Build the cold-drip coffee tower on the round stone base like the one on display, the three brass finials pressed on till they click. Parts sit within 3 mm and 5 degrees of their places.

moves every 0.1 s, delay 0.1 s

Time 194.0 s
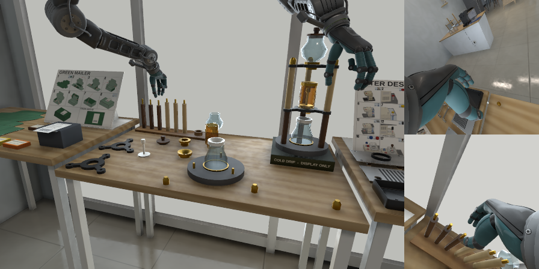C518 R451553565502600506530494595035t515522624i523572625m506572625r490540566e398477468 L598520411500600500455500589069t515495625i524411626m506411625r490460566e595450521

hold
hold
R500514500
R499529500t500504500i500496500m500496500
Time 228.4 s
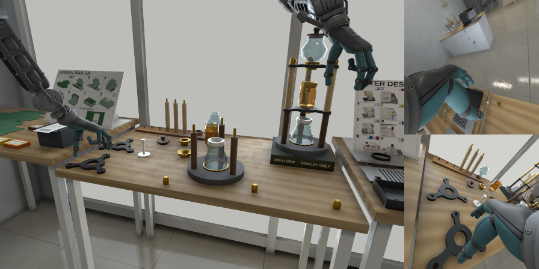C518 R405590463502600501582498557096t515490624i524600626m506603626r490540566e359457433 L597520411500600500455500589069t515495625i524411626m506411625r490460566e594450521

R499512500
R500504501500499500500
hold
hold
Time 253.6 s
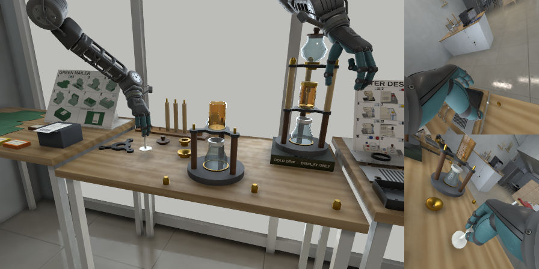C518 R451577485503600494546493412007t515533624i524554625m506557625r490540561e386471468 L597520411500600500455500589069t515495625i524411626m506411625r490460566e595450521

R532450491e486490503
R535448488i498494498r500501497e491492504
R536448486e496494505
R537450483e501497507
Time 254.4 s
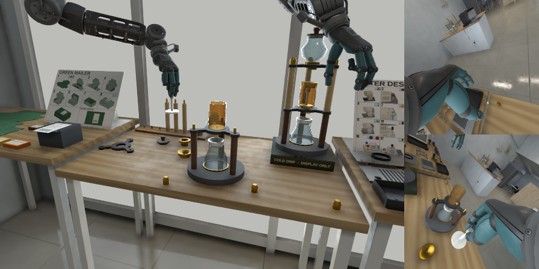C518 R482535473503600494545493411007t515533624i524554625m506557626r490542557e382467472 L597520411500600500455500589069t515495625i524411626m506411625r490460566e595450521

R547465473
R549471470
R549478469
R546487470e543515498
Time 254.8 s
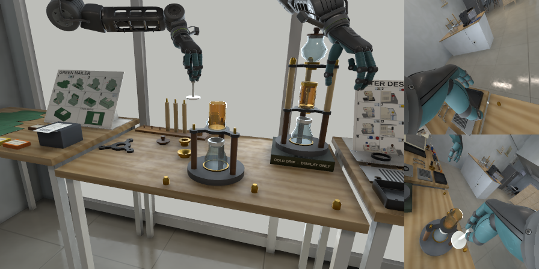C518 R502521460503600494545493411007t515533624i524554625m506557626r490542556e395471477 L597520411500600500455500589069t515495625i524411626m506411625r490460566e595450521

R540496473
R530502479
R519504487e519508489
R509504494e508506489
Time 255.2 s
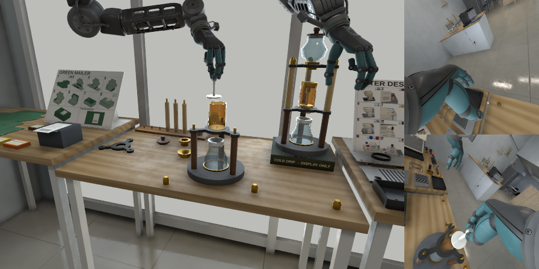C518 R518520450503600494545493411007t515533624i524554625m506557626r490542556e412476476 L598520411500600500455500589069t515495625i524411626m506411625r490460566e595450521

hold
hold
hold
R501502501499500500500
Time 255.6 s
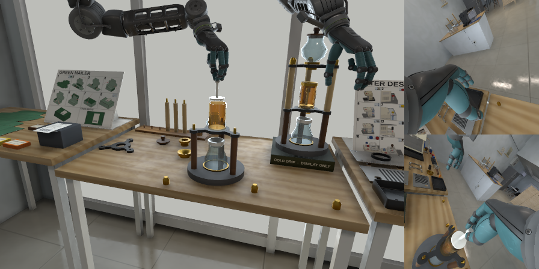C518 R519520449503600494545493411007t515533624i524554625m506557626r490542556e414478473 L597520411500600500455500589069t515495625i524411626m506411625r490460566e594450521

R501504502498500500500
R501504502
R500504501
R500503500
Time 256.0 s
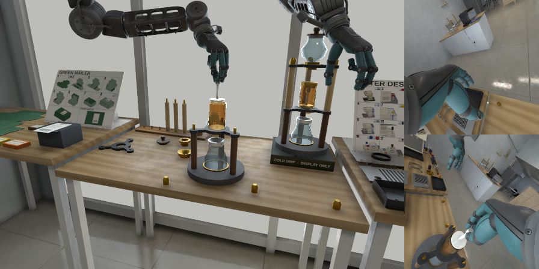C518 R519522450503600492545491411007t515533624i524554625m506557626r490542556e414478473 L597520411500600500455500589069t515495625i524411626m506411625r490460566e594450521

hold
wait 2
R501501500
R501502499
R501503499
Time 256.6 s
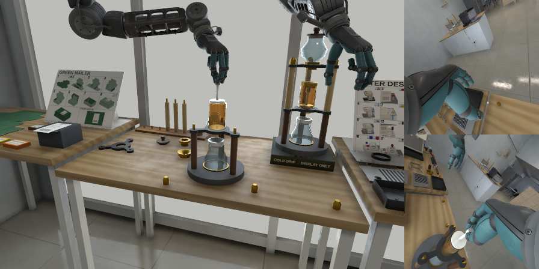C518 R519523449503600492545491411007t515533624i524554625m506557626r490542556e415478473 L597520411500600500455500589069t515495625i524411626m506411625r490460566e595450521

R500503500
R500504500
R500504500
hold
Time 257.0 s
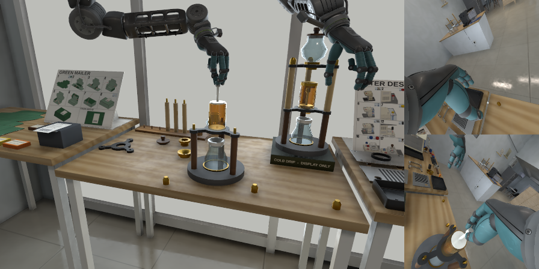C518 R519524449503600492545491411007t515533624i524554625m506557626r490542556e415478472 L597520411500600500455500589069t515495625i524411626m506411625r490460566e595450521

hold
hold
R500502500
R500505500
R500508500
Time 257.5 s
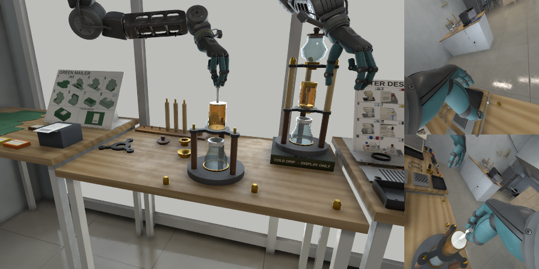C518 R519525449503600492545491411007t515533624i524554625m506557626r490542556e415478472 L597520411500600500455500589069t515495625i524411626m506411625r490460566e595450521

R500511500t502514496i499494498m499491496r500501499
R500515500
R500518500
R500522500
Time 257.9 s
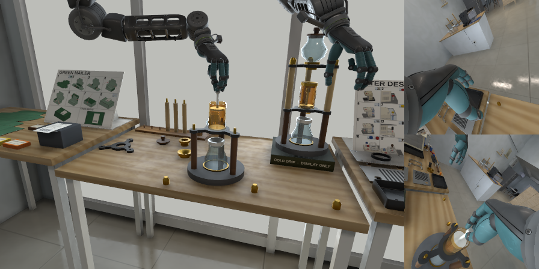C518 R519530449503600492545491411007t515533624i525554625m506557625r490543556e415479471 L597520411500600500455500589069t515495625i524411626m506411625r490460566e595450521

R499523500
R500517500
R500509500
R501505500
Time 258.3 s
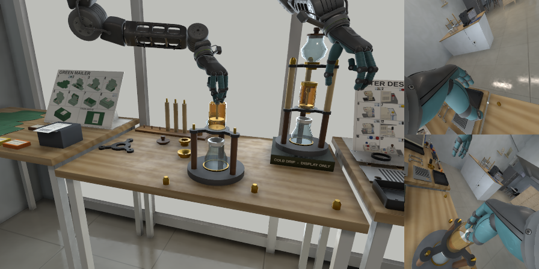C518 R519539449503600492545491411007t516533624i525554626m506557625r490543556e416479470 L597520411500600500455500589069t515495625i524411626m506411625r490460566e595450521

R500503500
hold
hold
R500501501501500500500
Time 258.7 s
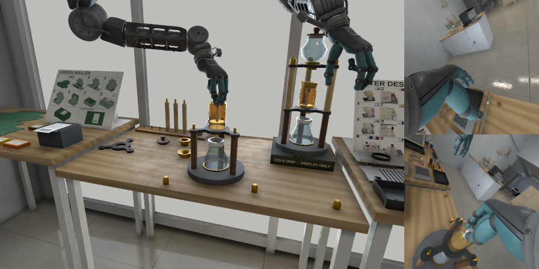C518 R519540449503600492545491411007t516533624i525554626m506557625r490543556e416480469 L597520411500600500455500589069t515495625i524411626m506411625r490460566e594450521

Rt500511497i498496499m500494497
R499500500501500500500t500504499i499499499m500498499
Rt500499500i500501500m500501500
Rt500497500i501503500m500503500
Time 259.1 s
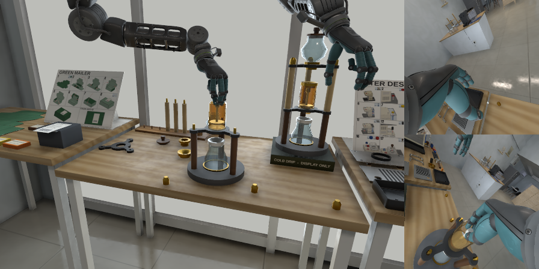C518 R519540449503600493545492411009t515533624i524555626m506557626r490543556e416480469 L597520411500600500455500589069t515495625i524411626m506411625r490460566e594450521

Rt500495500i501505500m500505500
Rt500495500i500509500m500506500r500498504
Rt500494500i499507500m500507500r500499505
Rr500499505
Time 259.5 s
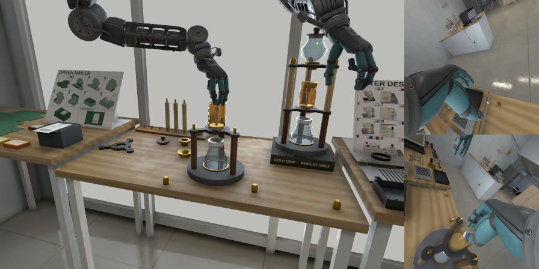C518 R519540449503600493545492411016t515531624i525561625m506560625r490542558e416480469 L597520411500600500455500589069t515495625i524411626m506411625r490460566e595450521

Rt500494501m501506501r500499506
R500500500t500493501m501506501r500499505
R500498500t500496501i500501500m501505501r500499504
R500493500t500502500i500499500m500500501
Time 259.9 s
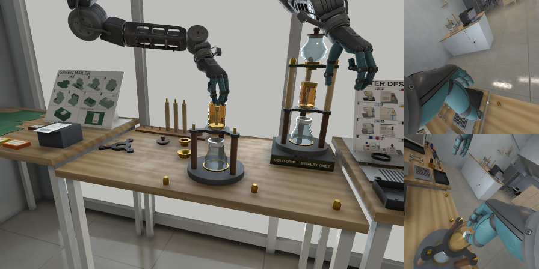C518 R519540449503600493545492411019t515530623i524563625m506564624r490541565e416480469 L597520411500600500455500589069t515495625i524411626m506411625r490460566e595450521

R498487501500499500500t500505499i500498499m500498500r500500499
R491485505500496500500t500498501i500504501m500504501r500500499
R481488511500491500500t500482501i500519501m500518501r500500501
R467495520501486500500t500472501i500528501m500526501
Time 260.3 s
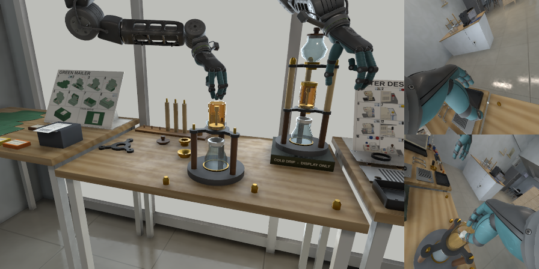C518 R517535451503600493549493413021t515530624i524565626m507566625r490540565e413479470 L598520411500600500455500589069t515495625i524411626m506411625r490460566e595450521

R456503526501481501500t500476500i500522499m500521500r500500501e448494482
R453516530501477501500i500512499
R456527531500475501500
R467539533501474500500
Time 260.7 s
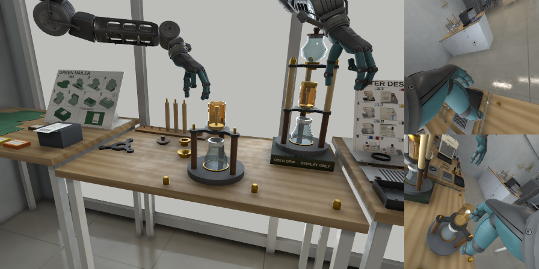C518 R499538463504600496573494431073t515503625i524591626m507591626r490540566e393476464 L597520411500600500455500589069t515495625i524411626m506411625r490460566e595450521

R478548532501473501500
R488554530501474501500
R494556529501475501500
R497558526501476501500
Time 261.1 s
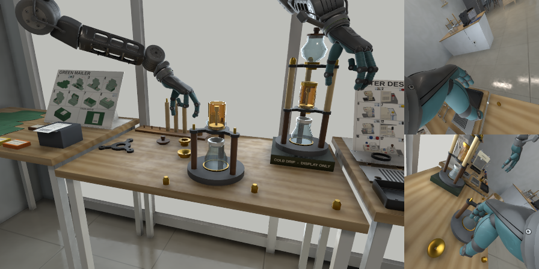C518 R490559476504600498593496464075t515502624i524591626m507591626r490540566e386477453 L597520411500600500455500589069t515495625i524411626m506411625r490460566e595450521

R499559521501479501500
R500555515501483501500
R501548510501488500500
R501536505501494500500
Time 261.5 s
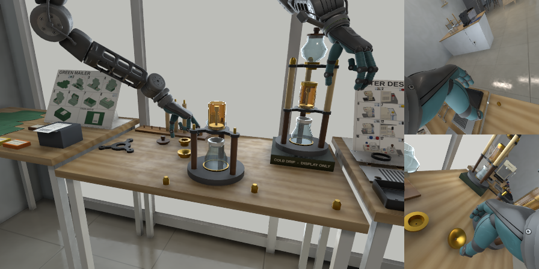C518 R489583485503600499600497492075t515502624i524591626m507591626r490540566e398482449 L598520411500600500455500589069t515495625i524411626m506411625r490460566e595450521

R501524502
R501512501
R501504500
hold
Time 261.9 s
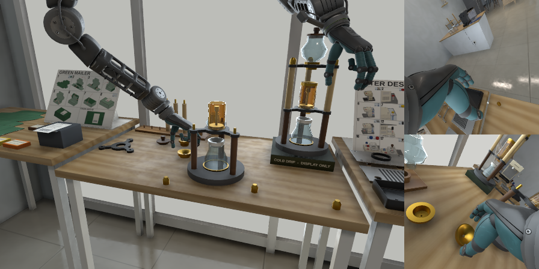C518 R489592486503600500600497495075t515502624i524591626m507591626r490540566e406484451 L597520411500600500455500589069t515495625i524411626m506411625r490460566e595450521

hold
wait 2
R501506498
R501511497
R502513498
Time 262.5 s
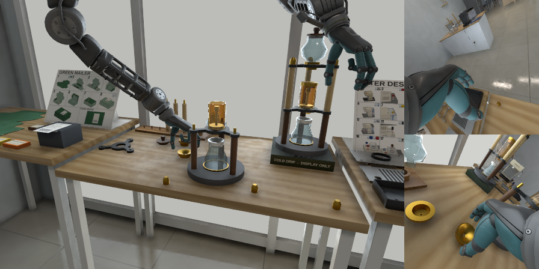C518 R489594485503600500600497495075t515502624i524591626m507591626r490540566e406484451 L597520411500600500455500589069t515495625i524411626m506411625r490460566e595450521

R501513500t500505500i500496500m500495500
R500510501
R500506500t500505500i500496500m500495500
Rt500504500i500496500m500495500
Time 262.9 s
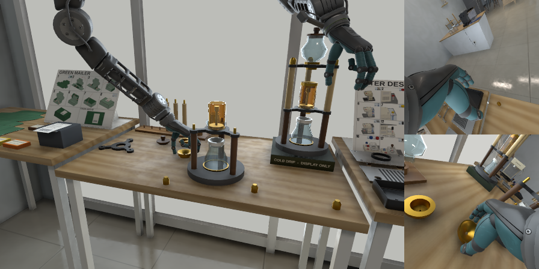C518 R490598485503600500600497495067t515506624i524588626m507587626r490540566e412485452 L598520411500600500455500589069t515495625i524411626m506411625r490460566e595450521

Rt500504500i500495500m500495500
Rt500504500m500495500
Rt500504500i500495500m500495500
Rt500499500i500495500m500494500
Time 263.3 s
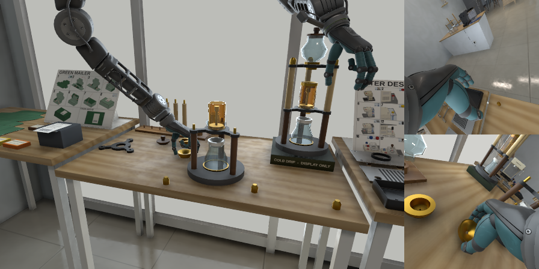C518 R490599485503600500600497495058t515510624i524583626m507581626r490540566e412485452 L597520411500600500455500589069t515495625i524411626m506411625r490460566e595450521

Rt500499500i500495500m500500499
Rt500504500i500499500m500498499
Rt500515499i499497500m500495499r500500498
Rt501523497i499493499m499490498r500500497
R500499500t501523497i499490499m499489498r500500497
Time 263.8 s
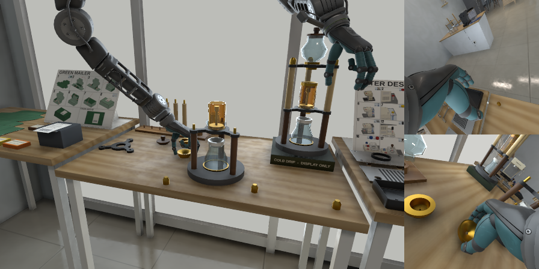C518 R490599485503600500600497495055t515510624i524580626m507580625r490540566e412485452 L597520411500600500455500589069t515495625i524411626m506411625r490460566e595450521

R500492500500501500500t501523496i499488498m499487497r500500497
R500482500500503500500r500500497
R500469500500507500500m500487497r500500497
R500457500500511500500t501523497r500500497
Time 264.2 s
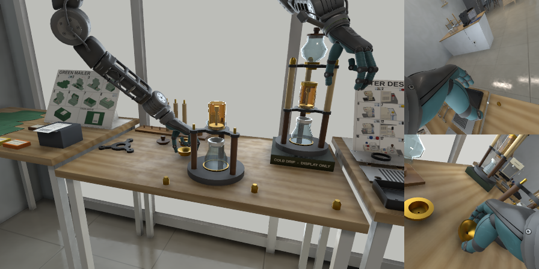C518 R490595485503600500600497493053t515511624i524579625m506579625r490540561e409484452 L598520411500600500455500589069t515495625i524411626m506411625r490460566e595450521

R501446499500515500500
R502439497499518500500r500501497
R505436492499520500500
R509436488500521500500
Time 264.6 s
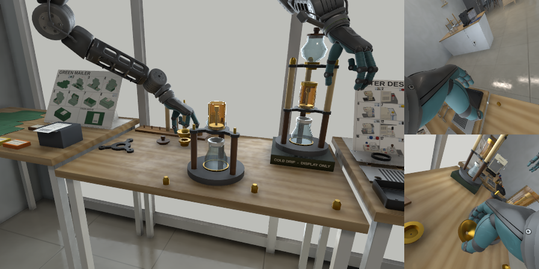C518 R490573484503600500596497473053t515511624i524579625m506579625r490541558e394479456 L597520411500600500455500589069t515495625i524411626m506411625r490460566e595450521

R514438482500522500500t502524496i499490499r500501499
R519441477499522500500
R524447470499523500500
R529453465499522500500
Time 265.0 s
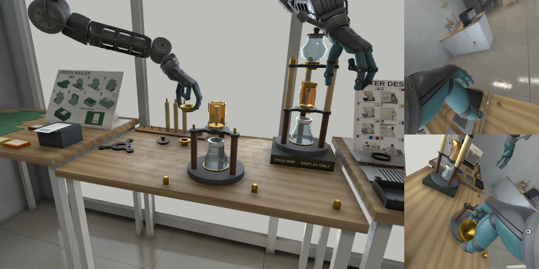C518 R495547477502600499583498444053t515511624i524579625m506579625r490542556e389474465 L597520411500600500455500589069t515495625i524411626m506411625r490460566e595450521

R535461460499521500500
R538471458500521500500
R537486459500518500500
R532498465500515500500e541509500
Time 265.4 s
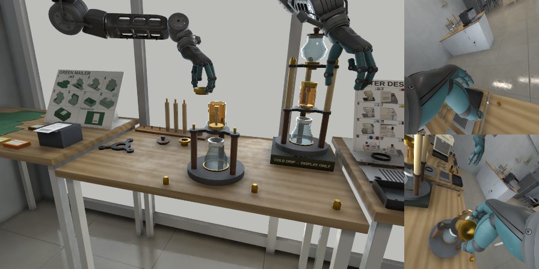C518 R509530460501600498561498421053t516511624i524579625m506579625r490542556e402475474 L597520411500600500455500589069t515495625i524411626m506411625r490460566e595450521

R522508476499511500500e530510490
R512513487499507499500e517510485
R504510495t500524497r500501499e507506489
R501504499500501500500e502502495
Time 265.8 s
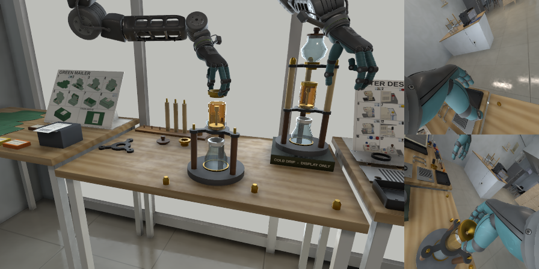C518 R519532449501600498546497411053t516511624i524579625m506579625r490542556e415479471 L598520411500600500455500589069t515495625i524411626m506411625r490460566e595450521

hold
hold
R500503500
R500507501
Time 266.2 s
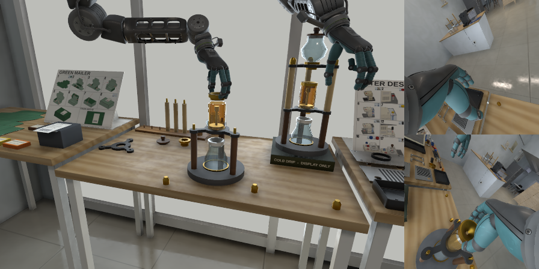C518 R519534449501600498545498411053t515511625i524579625m506579625r490543555e415479470 L597520411500600500455500589069t515495625i524411626m506411625r490460566e595450521

R500507501
R500505500
R501504500
R500504500
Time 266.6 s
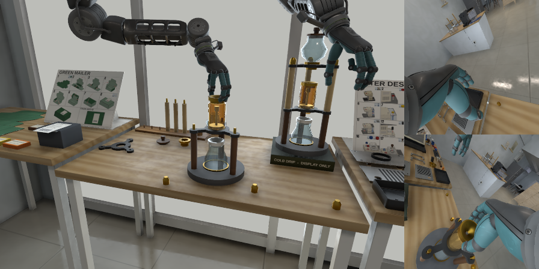C518 R519536449501600498546497411053t515511625i524579625m506579625r490543555e416480469 L597520411500600500455500589069t515495625i524411626m506411625r490460566e595450521

R500503500
R500503500
R500503500
R500503500
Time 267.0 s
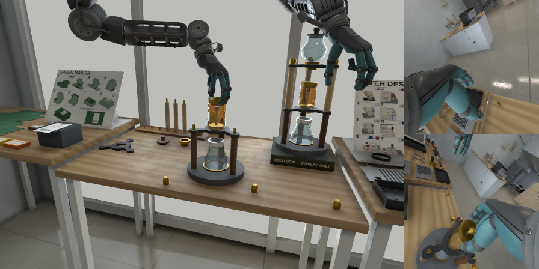C518 R519538449501600498546497411053t515511625i524579625m506579625r490543555e416480469 L597520411500600500455500589069t515495625i524411626m506411625r490460566e595450521

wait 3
Rt501512499i500495500m500494499
Rt500499500i500499500m500499500
Rt500498500i500502500m500502500
Rt500496500i500504500m500504500
Rt500492500i500511500m500511500r500499503
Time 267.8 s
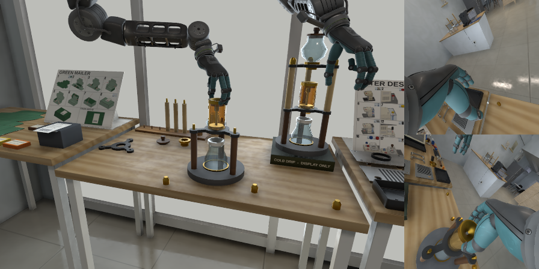C518 R519538449501600498546497411057t515509625i524580626m506580625r490543555e416480469 L598520411500600500455500589069t515495625i524411626m506411625r490460566e595450521

Rt500494500i500509500r500499505
Rt500497500m500506500r500499506
Rt500501500i500501500m500501500r500499505
R500496500r500499505
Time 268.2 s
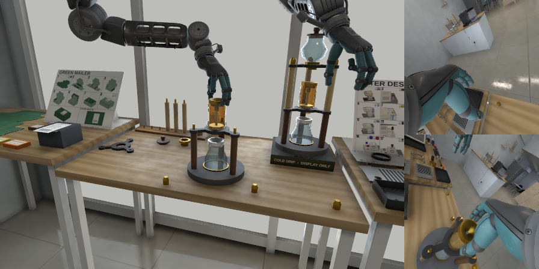C518 R519539449501600498546497411073t515503625i524590626m506590625r490542560e416480469 L597520411500600500455500589069t515495625i524411626m506411625r490460566e595450521

R500490500r500499504
R497486504t500511500i500489500m500488500r500499503
R492485510
R485487521t500510500i500490500m500488500
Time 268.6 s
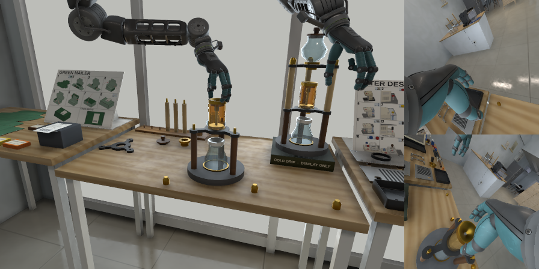C518 R519535450501600498546497411067t515506625i524587626m506587626r490541565e415479470 L598520411500600500455500589069t515495625i524411626m506411625r490460566e595450521

R477489533t500510500i500490500
R472493544499497500500t500508500i500495500m500494500
R470499552499490500500t500503500i500495500m500495500
R472504556500483500500m500499500e471493498
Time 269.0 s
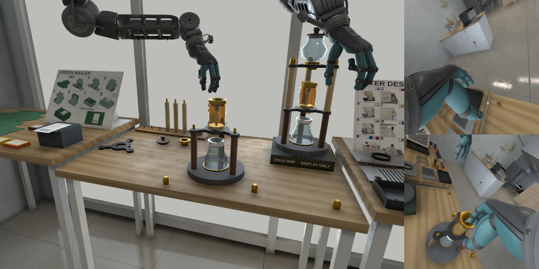C518 R510530463501600497547497412040t515519625i524574626m506575626r490540566e407475475 L598520411500600500455500589069t515495625i524411626m506411625r490460566e595450521

R475508557500478500500t501505499i500495499m500497499r500500499e475496493
R478512558500476500500t500501500i500499500m500499500r500500501e480497492
R480516560500474500500t500501500r500500501
R483518559500473499500
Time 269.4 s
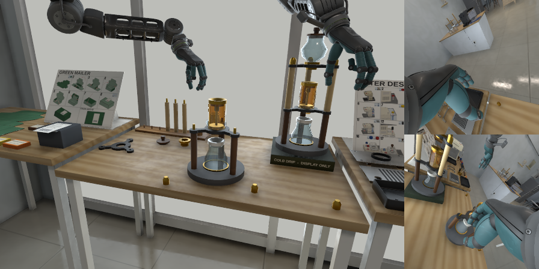C518 R499533488502600497571496430033t515523624i524570625m506571625r490540566e396473473 L597520411500600500455500589069t515495625i524411626m506411625r490460566e595450521

R485519559500472499500
R486519559500472500500r500500499
R487518559501472500500
R488518559501473499500e512505501
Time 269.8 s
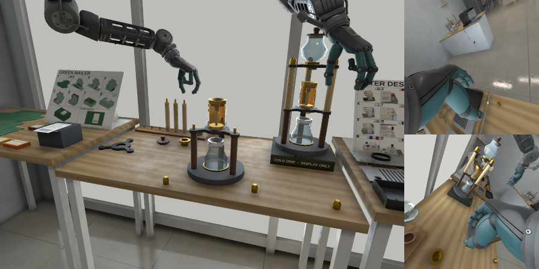C518 R492541513504600497593495464035t515522625i524571626m506571626r490540567e394473472 L597520411500600500455500589069t515495625i524411626m506411625r490460566e595450521

R488517559501474499500e517504504
R489515557501476499500e518502508
R490512551501479500500e517500510
R492509540501483500500
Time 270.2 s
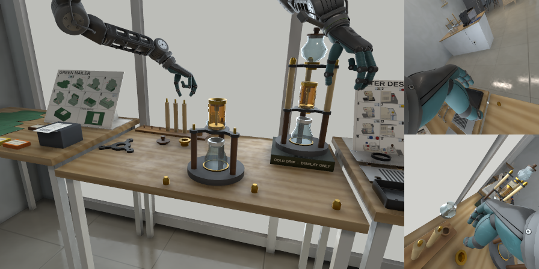C518 R487548539506600500600494502035t515522625i524571626m506571626r490540566e400474474 L598520411500600500455500589069t515495625i524411626m506411625r490460566e595450521

R495505528501488500500
R497503516501493500500
R498501506500497500500
R500500501500499500500
